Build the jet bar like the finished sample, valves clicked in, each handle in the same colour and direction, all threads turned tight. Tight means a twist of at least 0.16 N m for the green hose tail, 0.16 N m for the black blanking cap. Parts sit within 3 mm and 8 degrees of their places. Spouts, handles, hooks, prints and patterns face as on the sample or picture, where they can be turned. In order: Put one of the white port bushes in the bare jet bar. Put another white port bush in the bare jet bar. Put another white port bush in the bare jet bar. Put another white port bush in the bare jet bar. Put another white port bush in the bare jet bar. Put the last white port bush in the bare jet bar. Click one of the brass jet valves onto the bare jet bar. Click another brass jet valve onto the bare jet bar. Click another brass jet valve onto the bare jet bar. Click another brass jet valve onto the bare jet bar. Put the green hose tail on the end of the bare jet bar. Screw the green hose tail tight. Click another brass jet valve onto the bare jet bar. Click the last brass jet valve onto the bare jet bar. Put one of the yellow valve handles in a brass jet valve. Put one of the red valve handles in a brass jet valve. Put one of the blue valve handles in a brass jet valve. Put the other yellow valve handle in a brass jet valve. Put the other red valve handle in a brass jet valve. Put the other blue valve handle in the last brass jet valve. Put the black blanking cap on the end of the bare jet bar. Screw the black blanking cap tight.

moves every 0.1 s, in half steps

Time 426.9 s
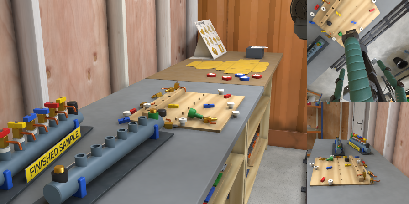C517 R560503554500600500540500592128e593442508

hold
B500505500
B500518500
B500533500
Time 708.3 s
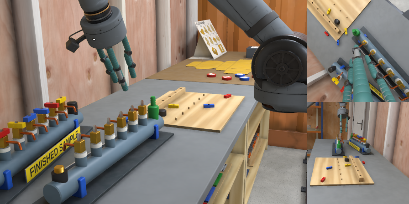C517 R478555489521587545590501457044e514480430

R533508599491486497500
R535512598489484497500
R533520599489484497500
R532532595489482497500
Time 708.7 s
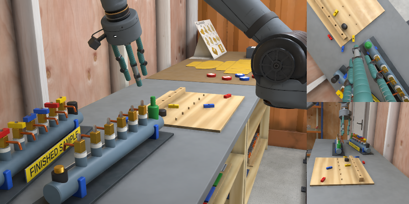C517 R485558511519590540594495468045e518485446

R529548585489482497500
R524566570491482499500
R516584552491482499500
R510596532491482499500
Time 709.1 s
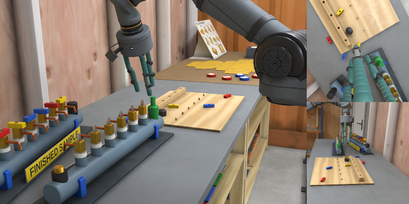C517 R491572527516593534598490481045e521494461

R503598518491484499500
R502578508494488500500
R501552504496492501500
R501526502
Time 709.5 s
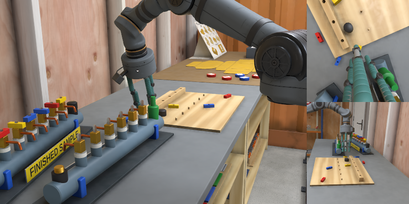C517 R492589530514594531599488491044e520502467

hold
hold
R499500498
hold
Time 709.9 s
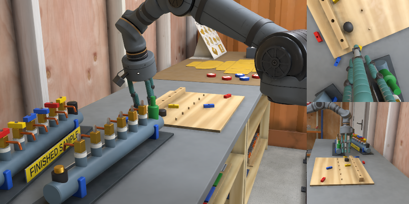C517 R492590530513594531599489492044e520502467

hold
R502518506502498499500
R505536511503498497500
R506542513
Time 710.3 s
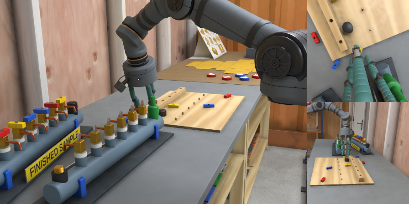C517 R492595531514594532599487492045e520504468

R504534511
R504520507
hold
hold
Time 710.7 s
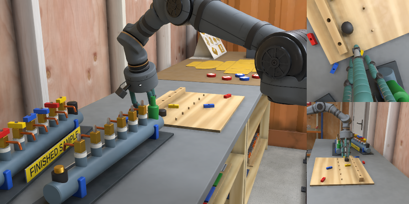C517 R493599533514594532599488492045e519507469

R500498500501498502460
R500500500500500500460
R500500500500500500460
R500500500500500500462
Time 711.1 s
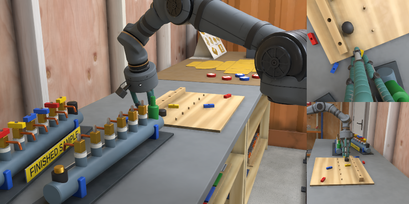C517 R493599533514594532599488493025e519507469

R500500500
hold
hold
hold
